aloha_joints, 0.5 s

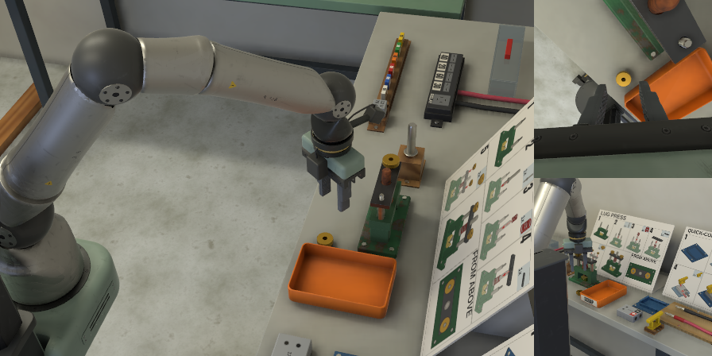R joints 87 32 32 98 -20 56 -12, 275 -472 112, 0 0 -100, -59 -81 0, 40. Torso joints 512. Base. Camera -672 -725 1132, 66 26 -70, 29 -95 -8
[1.522, 0.555, 0.558, 1.710, -0.346, 0.972, -0.207, 0.36, 0.512, 0.000, 0.000, 0.000]

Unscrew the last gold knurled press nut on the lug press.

[1.315, 0.546, 0.340, 1.503, -0.194, 1.124, 0.630, 0.36, 0.512, 0.000, 0.000, 0.000]
